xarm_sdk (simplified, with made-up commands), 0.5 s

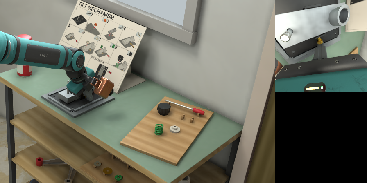R 568 -12 39, 46 -8 -88, 87 -12 47, 0. Camera -688 -955 962, 75 44 -49, 55 -83 10
arm.set_servo_cartesian([567.7, -11.9, 38.6, 151.9, 0.5, 81.7])
arm.set_gripper_position(0)

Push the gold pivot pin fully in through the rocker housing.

arm.set_servo_cartesian([570.7, 6.4, 38.7, 151.9, 0.0, 81.9])
arm.set_gripper_position(3)
